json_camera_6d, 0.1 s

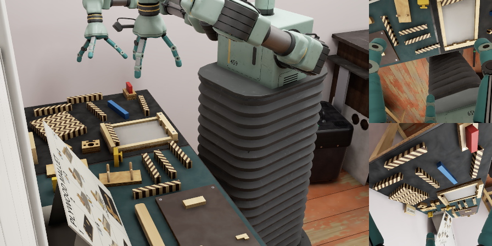R -339 -243 1824, 7 99 8, 82 -1 -57, 142, tips 0 -109 127, 96 55 129, -96 55 129. L -99 -174 1358, 0 88 47, -61 -38 70, 142, tips 0 82 147, 71 -41 147, -71 -41 147. Base. Camera 812, 0 -88 -47
{"right": {"position": [-0.339, -0.243, 1.824], "rotation": [0.568, -0.108, 0.816, 0.820, -0.015, -0.573], "gripper": 0.142, "thumb": [0.000, -0.109, 0.127], "index": [0.096, 0.055, 0.129], "middle": [-0.096, 0.055, 0.129]}, "left": {"position": [-0.099, -0.174, 1.358], "rotation": [-0.796, 0.285, -0.534, -0.605, -0.378, 0.700], "gripper": 0.142, "thumb": [0.000, 0.082, 0.147], "index": [0.071, -0.041, 0.147], "middle": [-0.071, -0.041, 0.147]}, "base": [0.000, 0.000, 0.000]}

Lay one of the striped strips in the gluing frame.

{"right": {"position": [-0.360, -0.211, 1.813], "rotation": [0.417, -0.140, 0.898, 0.903, -0.051, -0.427], "gripper": 0.142, "thumb": [0.000, -0.110, 0.126], "index": [0.095, 0.055, 0.128], "middle": [-0.095, 0.055, 0.128]}, "left": {"position": [-0.099, -0.173, 1.358], "rotation": [-0.796, 0.284, -0.534, -0.605, -0.379, 0.700], "gripper": 0.142, "thumb": [0.000, 0.082, 0.147], "index": [0.071, -0.041, 0.147], "middle": [-0.071, -0.041, 0.147]}, "base": [0.000, 0.000, 0.000]}
